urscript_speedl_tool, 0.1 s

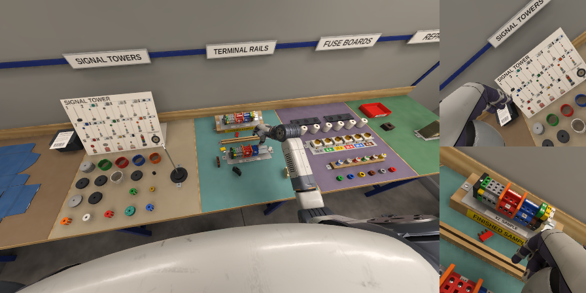R 193 613 484, -20 98 4, -16 -8 98, 39, tips 15 9 124, 15 84 126, 7 43 74, -10 40 65, -21 39 59. L -549 181 177, 0 100 0, 15 0 -99, 96, tips 15 12 123, 21 -106 124, 4 -106 125, -13 -107 122, -28 -104 102. Base. Head -9 54. Camera 702, 0 81 58, 100 0 0

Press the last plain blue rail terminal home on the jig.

speedl(in_tool([-0.009, 0.005, 0.034, -0.06, 0.00, 0.02]), a=5) # right
rq_move(151) # right
set_thumb([0.000, 0.000, 0.000]) # right
set_index([0.000, 0.000, 0.000]) # right
set_middle([0.000, 0.000, 0.000]) # right
set_ring([0.000, 0.000, 0.000]) # right
set_little([0.000, 0.000, 0.000]) # right
speedl(in_tool([0.000, 0.000, 0.000, 0.00, 0.00, 0.00]), a=5) # left
rq_move(0) # left
set_thumb([0.000, 0.000, 0.000]) # left
set_index([0.000, 0.000, 0.000]) # left
set_middle([0.000, 0.000, 0.000]) # left
set_ring([0.000, 0.000, 0.000]) # left
set_little([0.000, 0.000, 0.000]) # left
set_base([0.000, 0.000, 0.00])
set_head([0.00, 0.00])
